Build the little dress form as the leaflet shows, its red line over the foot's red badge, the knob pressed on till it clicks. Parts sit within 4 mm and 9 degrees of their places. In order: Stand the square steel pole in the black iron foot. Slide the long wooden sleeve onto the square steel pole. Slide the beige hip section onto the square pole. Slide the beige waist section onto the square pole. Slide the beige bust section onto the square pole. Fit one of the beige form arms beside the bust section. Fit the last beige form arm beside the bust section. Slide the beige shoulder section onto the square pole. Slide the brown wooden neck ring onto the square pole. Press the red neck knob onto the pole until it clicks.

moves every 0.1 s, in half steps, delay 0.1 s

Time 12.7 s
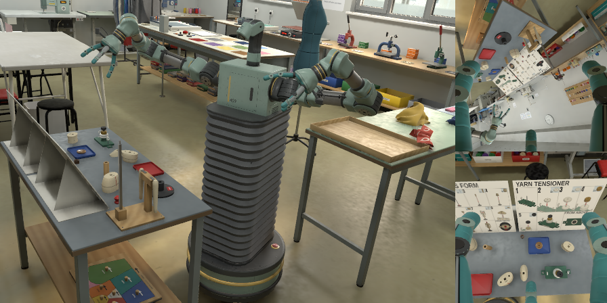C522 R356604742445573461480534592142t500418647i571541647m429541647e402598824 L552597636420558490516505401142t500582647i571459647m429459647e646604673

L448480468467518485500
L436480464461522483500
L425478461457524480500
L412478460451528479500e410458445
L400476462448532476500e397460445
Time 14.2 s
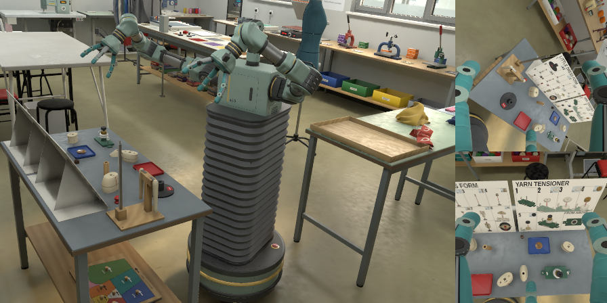C522 R356605742445573461480534592142t500418647i571541647m429541647e402598824 L480589619440573468433432469142t500582647i571459647m429459647e575582648

L393512540465534480500e385506520
L405514541469530483500e397510523
L418514539472526486500e411512524
L431514536476522487500e421514524
L446510531480518489500e436512521
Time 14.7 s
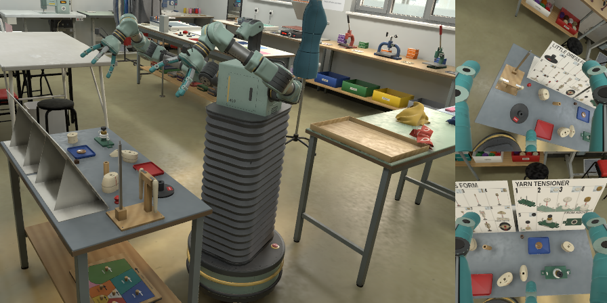C522 R356605743445573461480534592142t500418647i571541647m429541647e402599824 L456592627442573464420440504142t500582647i571459647m429459647e550584652

L460508526485514493500e451510518
L475506519491510496500e469508512
L489502512495506497500e476504509
L499498504e487504505
Le489502504
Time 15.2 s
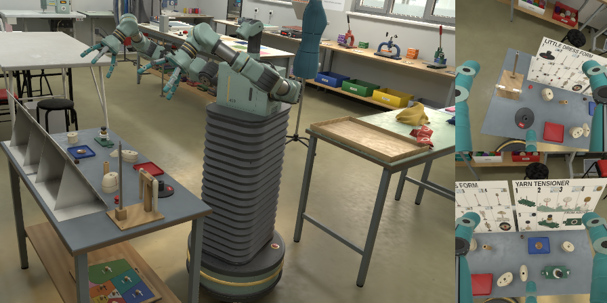C522 R356605743445573461480534592142t500418647i571541647m429541647e402598824 L444595633443573462418448522142t500582647i571459647m429459647e540585656

L504498501
hold
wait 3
L506494501
L508494502
hold
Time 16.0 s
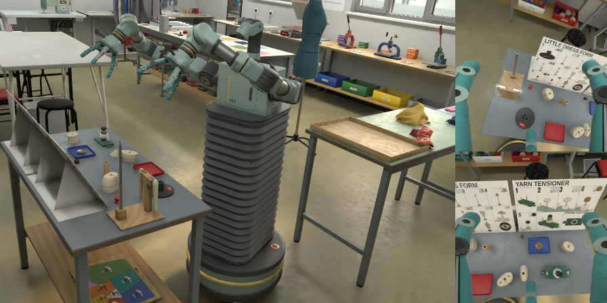C522 R356605742445573461480534592142t500418647i571541647m429541647e402598824 L444595633443573462418448523142t500582647i571459647m429459647e540585656

hold
hold
L517512496502502498500t500495500i496503500m504503500
L531530488505504495500t500488500i489506500m511506500
L552552479510508490500t500488500i490506500m510506500
L564566471513510488500t500491500i491505500m509505500
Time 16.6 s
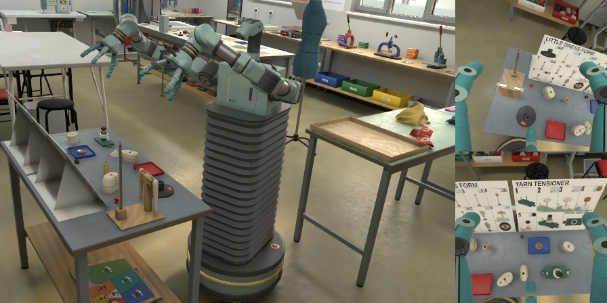C522 R356605743445573461480534592142t500418647i571541647m429541647e402598824 L447597632444574463417449523136t500576647i566462647m434462647e542587654

L571576466513512487500t500494500i490505500m509505500
L573580467514512485500t500495500i490505500m510505500
L572580469514514485500t500495500i491505500m510505500
L572580469514512485500t500493500i491506500m510506500
L572578469513512487500t500492500i490506500m510506500
